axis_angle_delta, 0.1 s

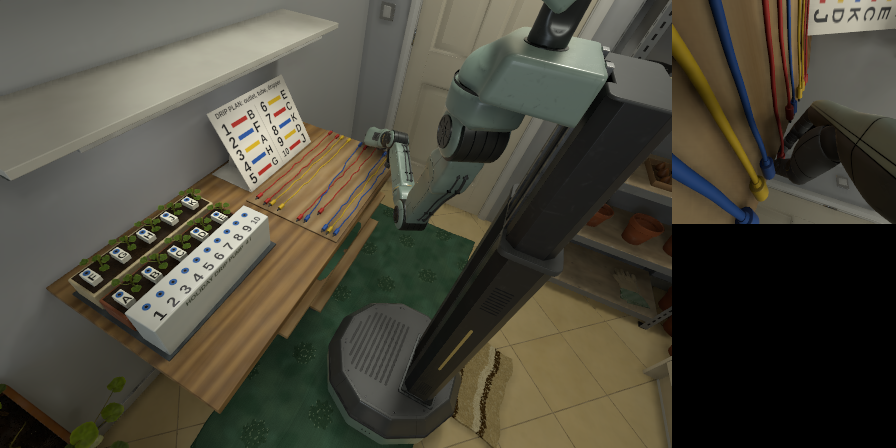R 443 -591 815, -2 -80 -60, 100 -3 0, 2, tips 20 40 149, 22 69 151, 8 53 82, -13 49 72. Base. Camera 73 675 1613, 27 -64 -72, -88 -47 9

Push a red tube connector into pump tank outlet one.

position: 0.1 0.4 3.4; rotation: 0.96 -0.21 -0.17 4.6; gripper: 0.0; thumb: 0.1 0.7 -0.2; index: 0.1 -0.7 -0.2; middle: 0.0 0.0 -0.2; ring: 0.0 0.1 -0.2
base: 0.0 0.0 0.0
